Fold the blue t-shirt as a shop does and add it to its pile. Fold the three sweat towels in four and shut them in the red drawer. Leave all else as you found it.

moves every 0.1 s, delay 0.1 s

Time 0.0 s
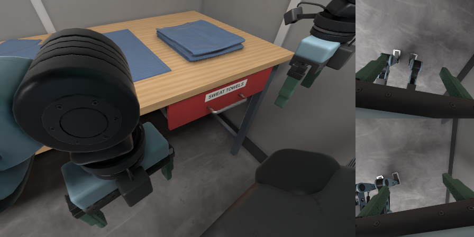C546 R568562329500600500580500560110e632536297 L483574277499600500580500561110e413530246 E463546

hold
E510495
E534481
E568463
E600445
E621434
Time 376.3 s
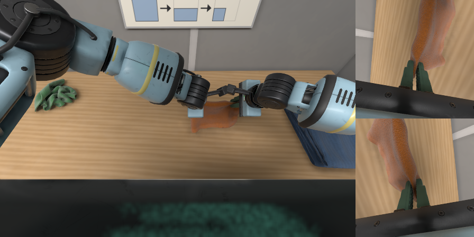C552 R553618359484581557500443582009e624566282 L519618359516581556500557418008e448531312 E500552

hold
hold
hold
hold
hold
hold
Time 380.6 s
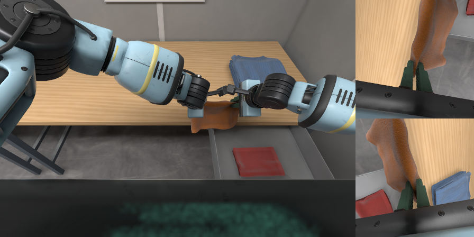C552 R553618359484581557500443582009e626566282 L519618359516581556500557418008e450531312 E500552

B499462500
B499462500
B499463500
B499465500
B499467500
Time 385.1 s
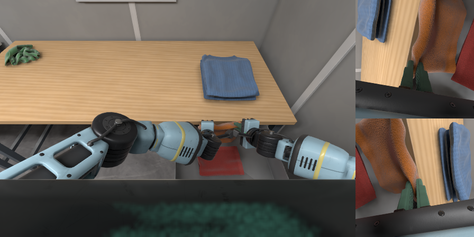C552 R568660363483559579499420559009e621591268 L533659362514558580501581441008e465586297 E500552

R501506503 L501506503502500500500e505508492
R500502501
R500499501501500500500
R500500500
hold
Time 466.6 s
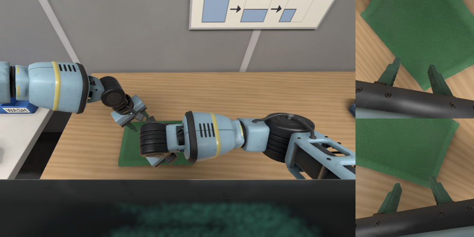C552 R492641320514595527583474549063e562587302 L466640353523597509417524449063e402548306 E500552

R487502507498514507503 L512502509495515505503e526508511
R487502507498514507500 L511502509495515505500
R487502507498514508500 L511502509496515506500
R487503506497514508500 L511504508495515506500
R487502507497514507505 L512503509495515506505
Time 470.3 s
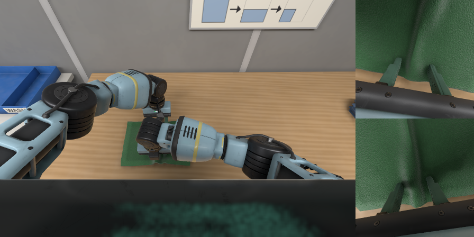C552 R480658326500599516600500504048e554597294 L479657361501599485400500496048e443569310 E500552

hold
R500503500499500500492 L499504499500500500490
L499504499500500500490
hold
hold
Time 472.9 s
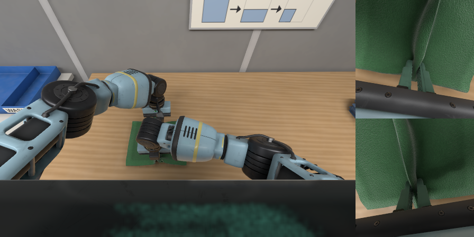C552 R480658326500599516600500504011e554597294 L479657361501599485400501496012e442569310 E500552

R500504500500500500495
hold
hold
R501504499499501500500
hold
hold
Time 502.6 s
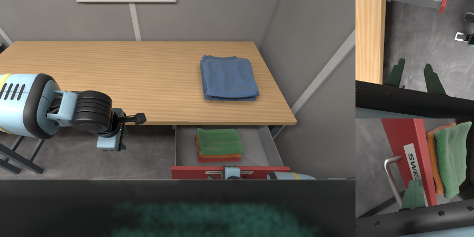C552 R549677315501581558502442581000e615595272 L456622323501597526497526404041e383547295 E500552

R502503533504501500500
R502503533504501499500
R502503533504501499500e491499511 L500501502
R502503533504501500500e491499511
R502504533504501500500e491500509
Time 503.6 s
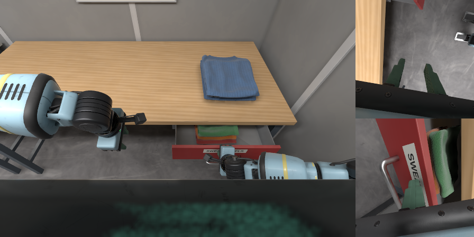C552 R549677340501573568501432573000e608596279 L456622323501597526497526403041e383547295 E500552

R503505532504501500500
R503505532504501499500
R503505530504501499500
R503505527503501499500e488500510
R503505524502501499500
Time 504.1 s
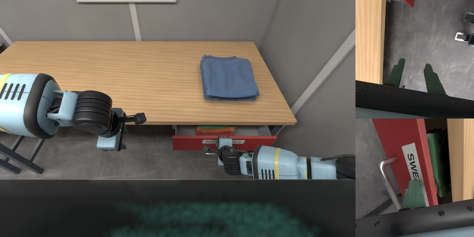C552 R549677353501567574502426567000e604596282 L456622323501597526497526404041e383547295 E500552

R503505521502501499500
R503505519
R503505518501501499500
R503505517501501499500
R503505513
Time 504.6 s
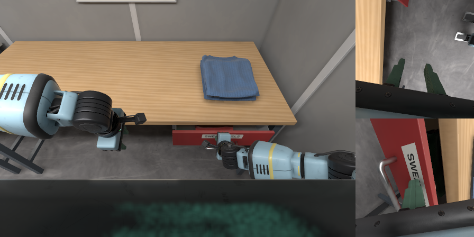C552 R549677359501565576501424565000e601597283 L456622323501597526497526404041e383547295 E500552

R503505510
hold
hold
R503505514
R503505521
R503505524
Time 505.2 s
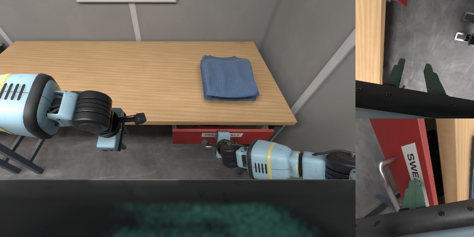C552 R549677362501564577501423564000e600597285 L456622323501597526497526404041e383547295 E500552

R503505523
R503505519
R503505517
R503505515
R504505515
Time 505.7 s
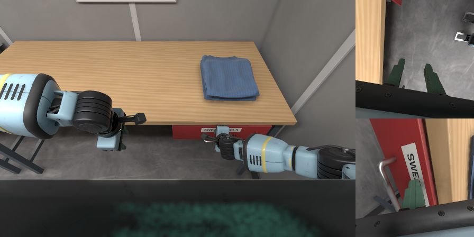C552 R550677369501564577501423564000e596596287 L456622323501597526497526404041e383547295 E500552

R503505512
hold
R500502502500500500510
R500502502500500500505
hold
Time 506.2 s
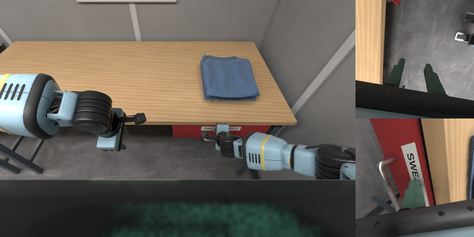C552 R550678368500564576501424564007e596597286 L456622323501597526497526403041e383547294 E500552

R500498505
hold
R500501504
R501503510500501500500
R501505515500502499500
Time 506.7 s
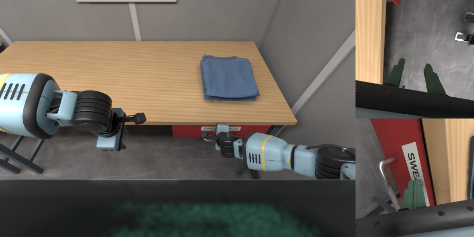C552 R550677370501564577501423564000e596596287 L456622323501597526497526404041e383547294 E500552

R502505516
hold
hold
hold
R502505510
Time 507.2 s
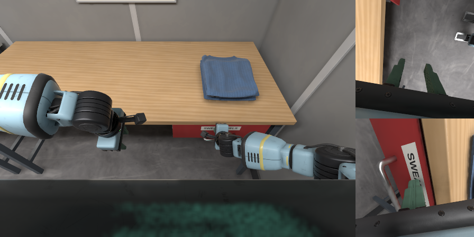C552 R550677370501564577501423564000e595597288 L456622323501596526497526404041e383547295 E500552

R502504504
R501502495
R501501485
R499498476
R499495474499500500511
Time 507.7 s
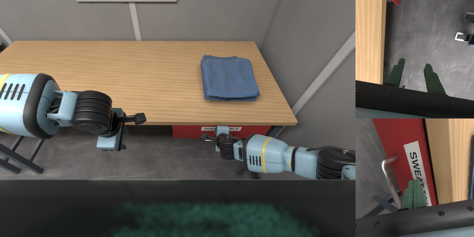C552 R550678365502564577501423564000e599597283 L456622323501597526497526403041e383547294 E500552

R499491475498500500500e515494495
R498488476497500500520
R496484476496500500500
R496483475495500500513
R496481477495500500500
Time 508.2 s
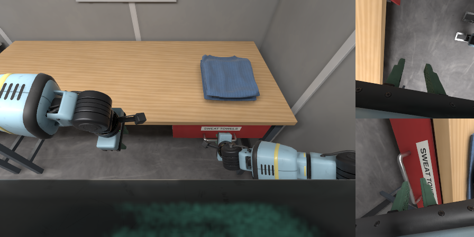C552 R548671351502568573502427568031e607594281 L456622323501597526497526403041e383547294 E500552

R496481478496500500513 L500500500500500500510
R495479480495500500500
R495478482494500500514 L500500500500500500513
R494476484494500500500e507486505
R495475485494500500513 L500501500500500500514
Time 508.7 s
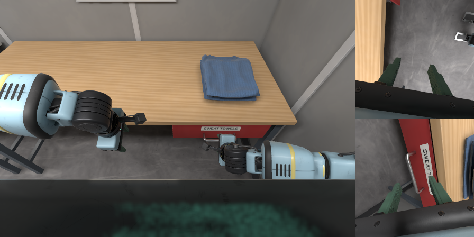C552 R546660340502575566502434575064e612588281 L456622323501597526497526403063e383547294 E500552

R494474486494500500500
R494475486494500500514 L500501500500500500513
R495474487494500500500
R495474487494500500513 L500499500500500500514
R494474486493500500500
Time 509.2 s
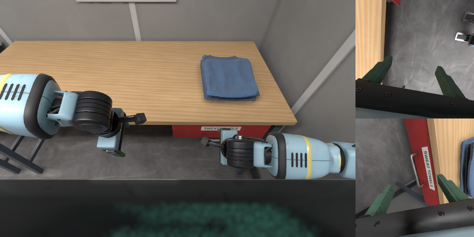C552 R543645333502582558502442582097e615582283 L456622323501597526497526403096e383547294 E500552

R494475486494500500507 L500500500500500500507
R495480489495500500500
R497486493496500500500
R498492496
hold
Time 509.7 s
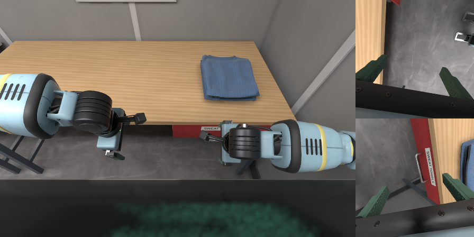C552 R540634327502587550502450587110e615578285 L456622323501597526497526403110e383547294 E500552

hold
hold
hold
hold
hold
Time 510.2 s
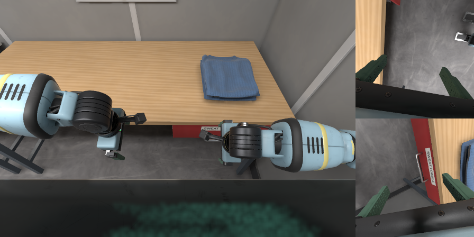C552 R540634327502587550502450587110e615578285 L456622323501597526497526403110e383547294 E500552

hold
hold
hold
hold
hold
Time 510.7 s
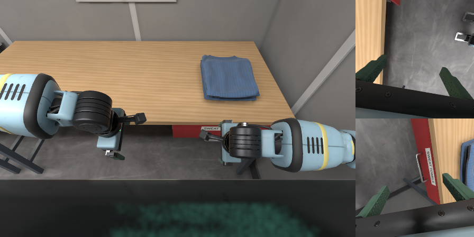C552 R540634327502587550502450587110e615578285 L456622323501597526497526403110e383547294 E500552

done
